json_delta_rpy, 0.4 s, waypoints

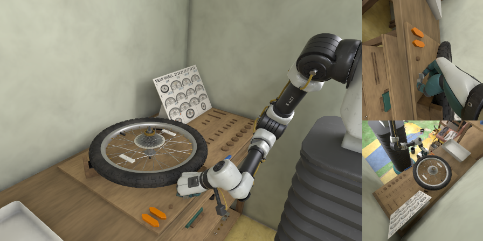R 182 -464 816, -42 -35 -84, 65 -76 0, 6, tips 15 31 123, 16 60 125, 6 44 70, -10 41 62, -21 40 56. Base. Camera 774 -71 1477, -72 -53 -45, -61 79 4

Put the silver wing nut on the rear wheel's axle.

{"arm": {"position": {"x": 11.8, "y": 10.5, "z": 27.5}, "rotation": {"roll": -0.1, "pitch": 0.0, "yaw": 0.1}, "grip": 0.00, "thumb": {"thumb_x": 0.7, "thumb_y": 5.9, "thumb_z": -0.7}, "index": {"index_x": 1.0, "index_y": -5.9, "index_z": -1.3}, "middle": {"middle_x": 0.1, "middle_y": 0.1, "middle_z": -4.7}, "ring": {"ring_x": 0.0, "ring_y": 0.0, "ring_z": -3.0}, "little": {"little_x": -0.1, "little_y": 1.3, "little_z": -3.3}}}
